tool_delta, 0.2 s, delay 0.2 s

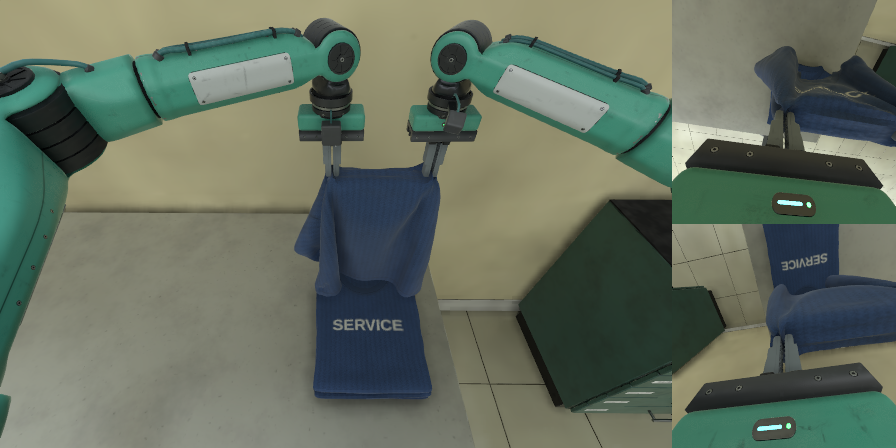R 186 350 487, 1 100 -1, -100 1 0, 5. L -8 347 485, 0 100 0, 100 0 0, 4. Base. Head 0 46. Camera 1614, 0 72 69, 100 0 0

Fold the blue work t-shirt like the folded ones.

R439499503500499500498 L560500504500500500498 B500500500
